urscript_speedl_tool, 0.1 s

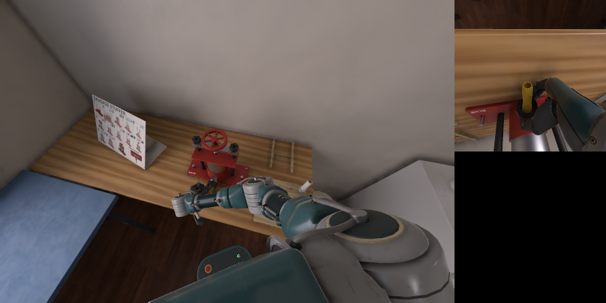R -83 797 323, 67 25 69, -46 88 13, 46, tips 15 15 124, 24 76 125, 7 76 125, -10 40 65, -21 39 59. Base. Camera 838, 0 83 56, 100 0 0

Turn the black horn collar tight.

speedl(in_tool([0.011, -0.003, 0.002, -1.03, 0.03, 1.58]), a=5)
rq_move(174)
set_thumb([-0.001, 0.017, 0.000])
set_index([-0.003, -0.015, -0.001])
set_middle([-0.009, -0.014, -0.004])
set_ring([0.000, 0.000, -0.015])
set_little([0.000, 0.016, -0.011])
set_base([0.000, 0.000, 0.00])
